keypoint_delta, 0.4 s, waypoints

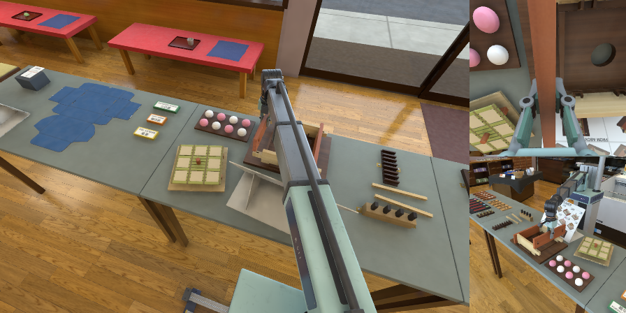R 140 736 761, 1 100 -1, 93 -1 -37, 15. Base. Camera 886, 0 79 61, 100 0 0

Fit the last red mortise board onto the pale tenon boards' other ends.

R474573508512500493483500505 B500500500
